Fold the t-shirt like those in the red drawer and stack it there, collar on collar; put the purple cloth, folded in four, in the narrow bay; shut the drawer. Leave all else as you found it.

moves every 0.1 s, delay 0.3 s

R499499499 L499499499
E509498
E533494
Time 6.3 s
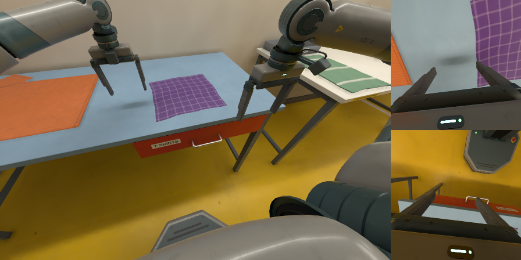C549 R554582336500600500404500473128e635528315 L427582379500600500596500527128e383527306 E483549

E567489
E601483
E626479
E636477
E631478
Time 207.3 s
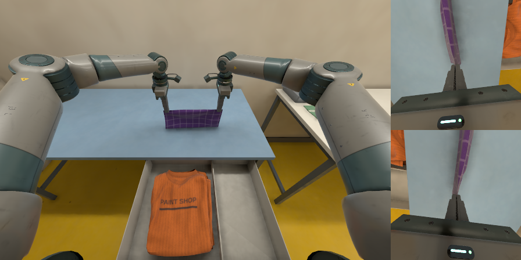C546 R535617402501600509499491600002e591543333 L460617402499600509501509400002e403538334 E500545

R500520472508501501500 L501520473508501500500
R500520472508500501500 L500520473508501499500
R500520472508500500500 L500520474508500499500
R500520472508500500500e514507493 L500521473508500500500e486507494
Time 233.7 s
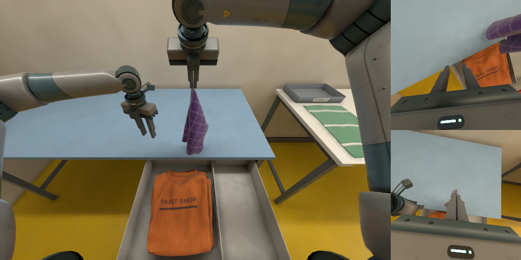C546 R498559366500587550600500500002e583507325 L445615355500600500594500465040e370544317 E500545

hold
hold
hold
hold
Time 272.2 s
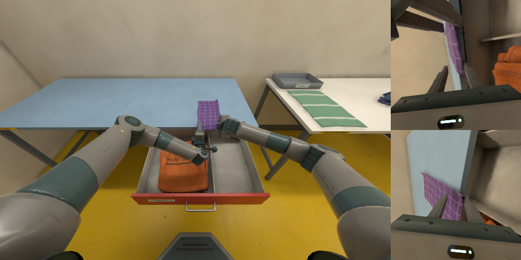C546 R539652409495567574499574433052e611604310 L508651407506517598500598483050e436589336 E500545

R499498498500499500484 L499499498500500499484
R499497496 L499498497
R499497495
R499497494 L499498497
hold
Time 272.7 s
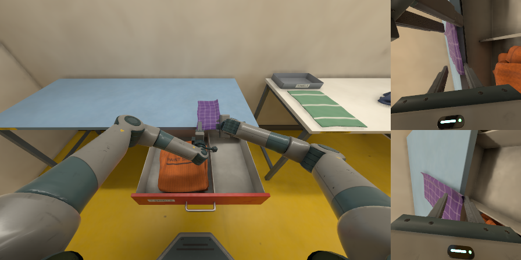C546 R539652409495567574499574433046e612603310 L508650407506517598500598483048e435588336 E500545

L500499498
hold
R499498499
hold
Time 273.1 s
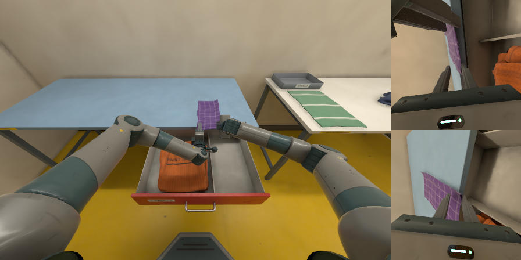C546 R539652408495567574500574433036e612603310 L508650406506518598500598482034e435589336 E500545

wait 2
R499499497500500499484 L499500498500500500484
R499498495 L499501497
R499498494 L499502496
R500498494 L499502496
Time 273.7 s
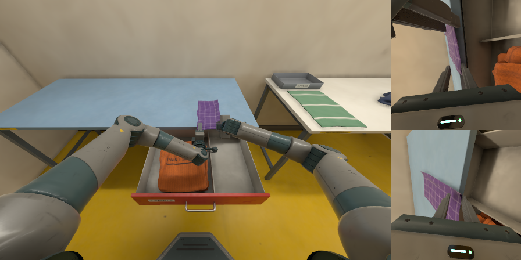C546 R539651408495567574500574433036e613603310 L508650406506518598500598482034e435589336 E500545

R500499495
hold
hold
hold
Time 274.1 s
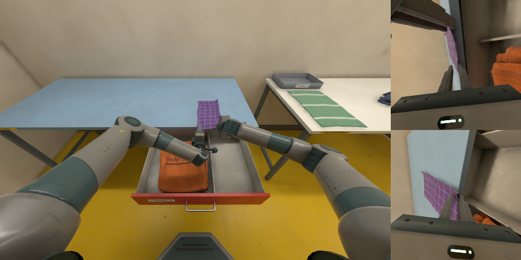C546 R539651406495567574500574433020e613603309 L508651405506518598500598482018e435589336 E500545

L499498501
L499498502
L499498503
hold
hold
